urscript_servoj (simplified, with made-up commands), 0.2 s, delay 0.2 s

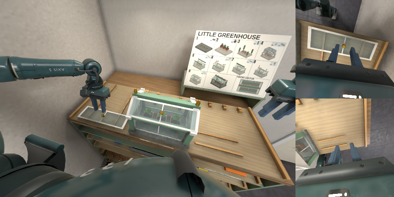R joints 105 65 -93 106 -82 98 -139, 431 -322 206, 0 0 -100, 0 -100 0, 32. L joints 110 67 -124 108 -78 86 36, 368 349 87, -25 0 -97, 0 100 1, 34. Torso joints 409. Base. Camera 108 22 491, 69 20 -70, 27 -96 0
right: servoj([1.8250, 1.1383, -1.6299, 1.8502, -1.4235, 1.7050, -2.4217])
right: rq_move(181)
left: servoj([1.9285, 1.1738, -2.1600, 1.8785, -1.3636, 1.4933, 0.6331])
left: rq_move(177)
set_torso([0.409])
set_base([0.000, 0.000, 0.0000])

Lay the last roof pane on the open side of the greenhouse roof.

left: servoj([1.8448, 1.1491, -2.1759, 1.8532, -1.4042, 1.4094, 0.6241])
set_base([0.000, 0.000, -0.0001])
